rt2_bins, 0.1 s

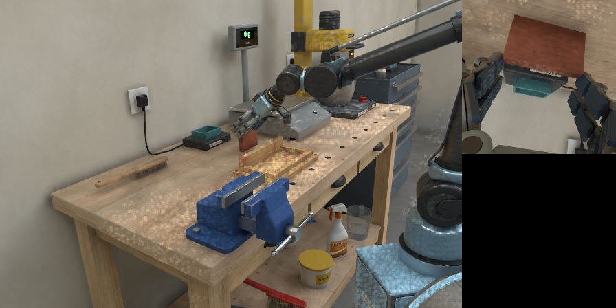R 618 509 86, 49 51 -71, -72 69 1, 89. Camera -641 702 459, 93 -10 -34, -13 -99 -5

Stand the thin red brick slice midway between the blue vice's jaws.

0 123 129 143 128 128 128 115
